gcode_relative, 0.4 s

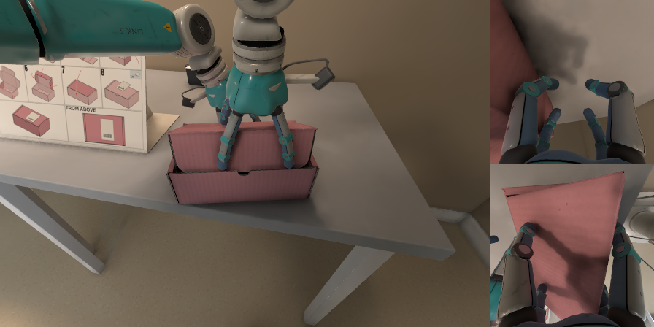R 442 -29 905, 17 0 -99, -70 71 -12, 126, tips 0 -72 124, 73 0 123, 0 72 124, -73 0 123. L 592 -20 855, 18 -45 -87, 75 64 -18, 56, tips 0 35 123, 35 0 124, 0 -35 123, -35 0 123. Base. Head -2 42. Camera 160 -3 1099, 75 -3 -66, -4 -100 0

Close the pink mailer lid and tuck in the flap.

T1 G91 G1 X-4.5 Y0.3 Z-3.4 A-0.2 B0.9 C0.1 S117.0
T1 M100 (thumb) 0.0 -0.9 -0.8
T1 M100 (ring) -1.1 0.0 -0.3
T2 G91 G1 X0.0 Y0.0 Z0.0 A0.0 B0.0 C0.0 S56.0
